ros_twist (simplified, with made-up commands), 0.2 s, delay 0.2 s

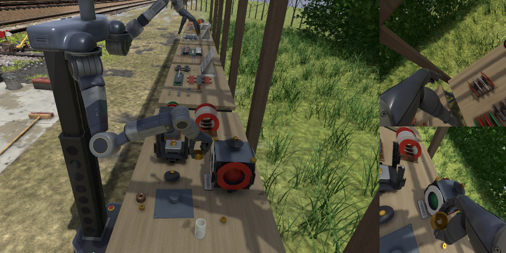R 526 -244 238, 0 -1 -100, 76 65 0, 41, tips 15 18 124, 24 74 126, 7 73 125, -10 43 56, -22 42 51. L 446 518 617, 0 0 -100, -100 0 0, 96, tips 15 12 123, 21 -106 124, 4 -106 125, -13 -107 122, -28 -104 102. Base. Camera 480 -1100 841, 0 87 -48, 100 2 5

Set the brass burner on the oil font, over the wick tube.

right_twist: {linear: {x: -0.089, y: 0.209, z: 0.023}, angular: {x: -0.02, y: -0.01, z: 0.65}}
right_gripper: {position: 0.026}
right_thumb: {thumb_x: 0.000, thumb_y: 0.000, thumb_z: 0.000}
right_index: {index_x: 0.000, index_y: 0.000, index_z: 0.000}
right_middle: {middle_x: 0.000, middle_y: 0.000, middle_z: 0.000}
right_ring: {ring_x: 0.000, ring_y: 0.000, ring_z: 0.000}
right_little: {little_x: 0.000, little_y: 0.000, little_z: 0.000}
left_twist: {linear: {x: 0.000, y: 0.000, z: 0.000}, angular: {x: 0.00, y: 0.00, z: 0.00}}
left_gripper: {position: 0.096}
left_thumb: {thumb_x: 0.000, thumb_y: 0.000, thumb_z: 0.000}
left_index: {index_x: 0.000, index_y: 0.000, index_z: 0.000}
left_middle: {middle_x: 0.000, middle_y: 0.000, middle_z: 0.000}
left_ring: {ring_x: 0.000, ring_y: 0.000, ring_z: 0.000}
left_little: {little_x: 0.000, little_y: 0.000, little_z: 0.000}
cmd_vel: {linear: {x: 0.000, y: 0.000}, angular: {z: 0.00}}
